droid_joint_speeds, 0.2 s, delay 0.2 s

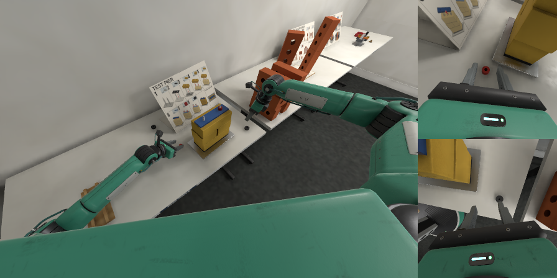R joints 77 54 -88 92 -94 67 -14, 652 -302 156, 16 21 -96, 79 -61 0, 49. L joints 19 36 -45 107 -147 39 6, 589 105 47, 61 -54 -57, -67 -75 0, 46. Torso joints 640. Base. Camera 128 -10 692, 59 -8 -80, -13 -99 0

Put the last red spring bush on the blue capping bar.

[-0.13, -0.37, -0.17, -0.61, -0.14, 0.10, -0.57, 0.55, 0.00, 0.00, 0.00, 0.00, 0.00, 0.00, 0.00, 0.59, 0.000, 0.000, 0.000, 0.00]
